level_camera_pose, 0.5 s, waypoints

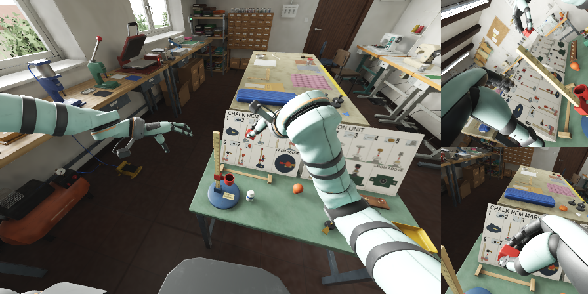R 92 278 349, -51 82 25, 45 0 90, 13, tips 14 27 104, 17 53 105, 2 52 105. L -147 339 375, 41 89 18, -82 45 -36, 81, tips 13 10 103, 18 -89 104, 3 -89 105. Base. Camera 666, 0 70 72, 100 1 0
R523570337449582525545500590013t500500500i500500500m500500500 L463585344541589518418545464081t500500500i500500500m500500500 B500500500

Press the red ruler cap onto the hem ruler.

R501563341446582518532501595000t500511497i500494498m500496498
